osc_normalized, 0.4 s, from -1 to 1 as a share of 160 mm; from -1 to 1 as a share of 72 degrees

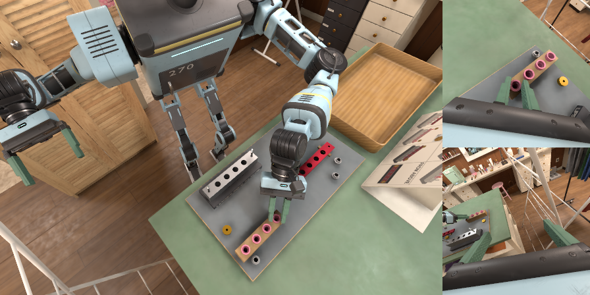R 363 -457 249, 87 12 -48, 9 -99 -8, 110. L 674 -17 66, 54 -39 -74, -59 -81 0, 23. Base. Camera 761 -202 702, -48 20 -85, 46 89 -5

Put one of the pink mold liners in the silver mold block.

[0.000, 0.000, 0.000, 0.000, 0.000, 0.000, -1.00, -0.018, -0.015, 0.191, 0.000, 0.000, 0.000, 1.00, 0.000, 0.000, 0.000]
